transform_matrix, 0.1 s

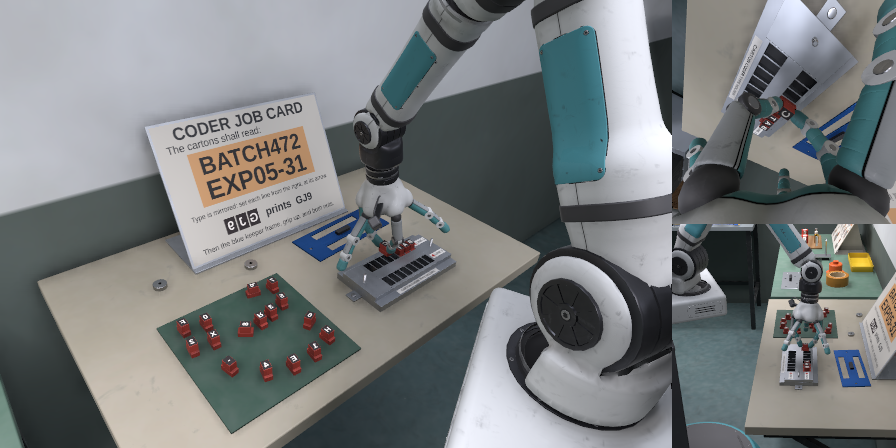R 378 -314 73, -13 -12 -98, 74 -67 -2, 84, tips 0 -17 148, 112 -36 129, 9 14 148, -69 95 129, -112 -36 129. Camera 174 427 604, 33 -77 -55, -90 -43 6
matrix: 0.658 0.742 -0.132 0.378 0.733 -0.670 -0.117 -0.314 -0.175 -0.019 -0.984 0.073; gripper: 0.084; thumb: 0.000 -0.017 0.148; index: 0.112 -0.036 0.129; middle: 0.009 0.014 0.148; ring: -0.069 0.095 0.129; little: -0.112 -0.036 0.129

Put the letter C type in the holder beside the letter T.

matrix: 0.654 0.743 -0.144 0.372 0.731 -0.669 -0.135 -0.345 -0.196 -0.017 -0.980 0.065; gripper: 0.081; thumb: 0.000 -0.015 0.147; middle: 0.008 0.011 0.147
